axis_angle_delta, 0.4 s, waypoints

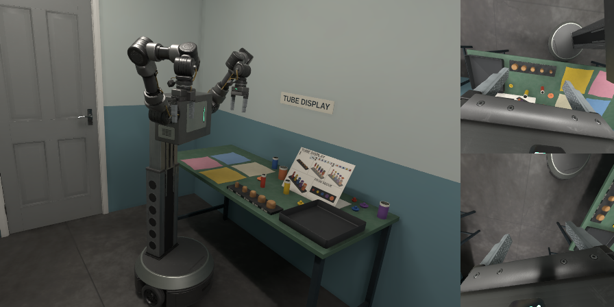R 386 -503 1371, 0 0 -100, 0 100 0, 110. L 405 -14 1356, 1 -12 -99, -85 53 -8, 110. Base. Camera 1148 -1592 1636, -42 86 -30, 89 46 7

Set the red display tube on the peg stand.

right position: -0.1 0.1 0.0; rotation: -0.92 -0.21 0.32 0.1
left position: 5.5 3.8 -4.6; rotation: -0.09 0.12 0.99 40.2
base: 0.1 0.0 0.0
